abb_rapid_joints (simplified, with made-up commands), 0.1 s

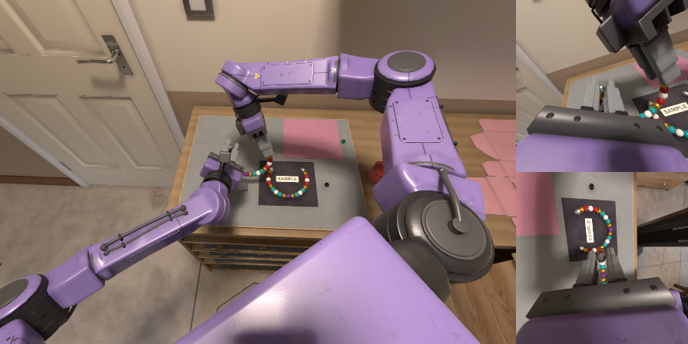R joints 93 50 76 95 55 131 111, 439 -279 967, -45 -17 -88, -83 45 34, 21. L joints 58 11 86 98 -35 56 45, 495 -193 975, 73 -65 -21, -67 -62 -41, 14. Torso joints 804. Base. Head -32 58. Camera 108 -37 1505, 44 -28 -85, -54 -84 0
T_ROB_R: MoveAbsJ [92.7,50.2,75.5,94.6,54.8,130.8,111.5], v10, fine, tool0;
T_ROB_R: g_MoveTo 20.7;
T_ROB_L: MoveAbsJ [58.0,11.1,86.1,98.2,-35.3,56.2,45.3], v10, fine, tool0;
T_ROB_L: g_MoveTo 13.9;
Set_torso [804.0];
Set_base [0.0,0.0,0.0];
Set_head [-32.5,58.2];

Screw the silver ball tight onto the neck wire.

T_ROB_R: MoveAbsJ [96.3,49.3,70.8,94.3,59.2,127.6,76.8], v200, fine, tool0;
T_ROB_L: MoveAbsJ [58.0,11.2,86.2,98.2,-35.3,56.1,45.4], v10, fine, tool0;
T_ROB_L: g_MoveTo 0.2;
